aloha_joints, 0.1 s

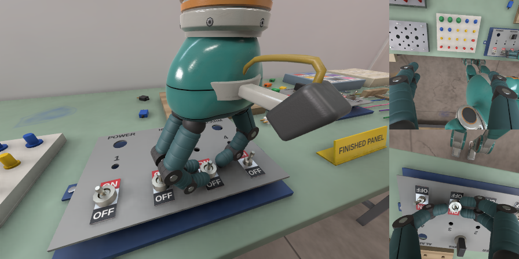R joints 84 48 -73 131 81 -89 -2, 304 -84 38, 1 0 -100, -21 98 0, 20, tips 0 -19 129, 12 18 131, -12 18 131. L joints 15 138 24 103 -37 99 -59, 306 315 391, 0 0 -100, 0 -100 0, 126, tips 0 75 145, 12 -74 147, -12 -74 147. Torso joints 472. Base. Head -18 33. Camera 193 -27 183, 80 -26 -55, -30 -95 0
[0.269, 2.403, 0.422, 1.799, -0.645, 1.729, -1.024, 1.00, 0.000, 0.075, 0.145, 0.012, -0.074, 0.147, -0.012, -0.074, 0.147, 1.458, 0.845, -1.278, 2.294, 1.405, -1.550, -0.038, 0.16, 0.000, -0.019, 0.129, 0.012, 0.018, 0.131, -0.012, 0.018, 0.131, 0.472, 0.000, 0.000, 0.000, -0.309, 0.577]

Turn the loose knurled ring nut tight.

[0.271, 2.402, 0.422, 1.799, -0.645, 1.731, -1.023, 1.00, 0.000, 0.075, 0.145, 0.012, -0.074, 0.147, -0.012, -0.074, 0.147, 1.485, 0.852, -1.305, 2.294, 1.413, -1.521, -0.540, 0.15, 0.000, -0.018, 0.129, 0.012, 0.018, 0.131, -0.012, 0.017, 0.131, 0.472, 0.000, 0.000, 0.000, -0.309, 0.574]
